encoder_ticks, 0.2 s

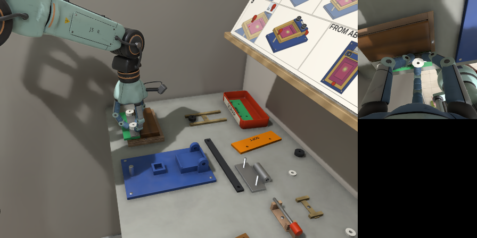R joints -19 2 103 -6 62 170, 417 130 47, 0 -1 -100, -85 -53 0, 20, tips 0 -15 146, 16 10 146, -17 10 146. Torso joints 54. Base. Camera 145 -558 523, 45 72 -53, 85 -53 0
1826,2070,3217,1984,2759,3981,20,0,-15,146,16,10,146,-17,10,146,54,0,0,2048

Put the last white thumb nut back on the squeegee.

1826,2071,3217,1985,2759,3979,5,0,-14,145,14,9,145,-15,9,145,54,0,0,2048
